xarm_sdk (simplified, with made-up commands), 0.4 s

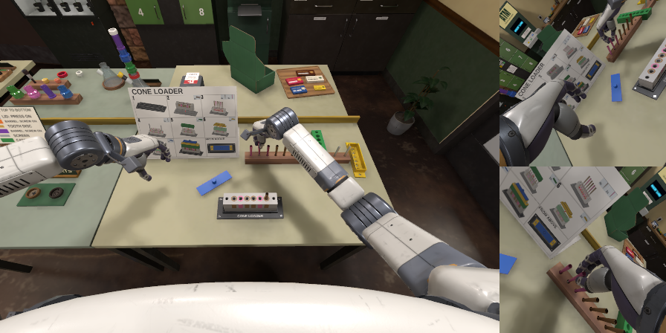R 645 -38 104, 0 0 -100, 94 35 0, 1, tips 15 41 125, 23 59 126, 6 55 126, -10 41 62, -22 39 56. L 464 267 215, 0 0 -100, -91 41 0, 59, tips 15 -9 124, 24 -84 126, 6 -84 125, -10 -40 66, -22 -39 60. Base. Head 0 55. Camera 122 0 707, 57 0 -82, 0 -100 0
right.set_servo_cartesian([645.0, -38.1, 104.2, 180.0, 0.1, 110.7])
right.set_gripper_position(11)
right.move_thumb(15.3, 40.9, 124.7)
right.move_index(23.4, 59.0, 125.6)
right.move_middle(6.2, 55.1, 125.7)
right.move_ring(-10.0, 40.7, 62.5)
right.move_little(-21.7, 39.4, 56.2)
left.set_servo_cartesian([464.2, 267.4, 215.5, 179.8, 0.1, -114.3])
left.set_gripper_position(527)
left.move_thumb(15.1, -9.4, 124.5)
left.move_index(24.0, -83.8, 125.6)
left.move_middle(6.0, -83.9, 125.4)
left.move_ring(-9.8, -40.2, 66.2)
left.move_little(-21.6, -39.2, 59.6)
base.move(0.0, 0.0, 0.0)
head.move(0.1, 55.0)

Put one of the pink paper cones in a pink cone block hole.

right.set_servo_cartesian([607.2, -37.2, 185.3, 180.0, 0.1, 110.7])
right.set_gripper_position(0)
right.move_thumb(15.2, 45.3, 123.4)
right.move_index(23.6, 57.3, 124.5)
right.move_middle(6.2, 53.4, 125.0)
right.move_ring(-10.2, 41.0, 62.4)
right.move_little(-21.5, 39.4, 56.0)
left.set_servo_cartesian([464.0, 267.4, 215.6, 179.8, 0.1, -114.3])
left.set_gripper_position(530)
left.move_thumb(15.1, -9.5, 124.5)
left.move_index(24.1, -83.9, 125.6)
left.move_middle(6.0, -84.3, 125.4)
left.move_ring(-9.8, -40.2, 65.6)
left.move_little(-21.4, -39.3, 59.6)
base.move(0.0, 0.1, 0.0)
head.move(0.0, 55.0)
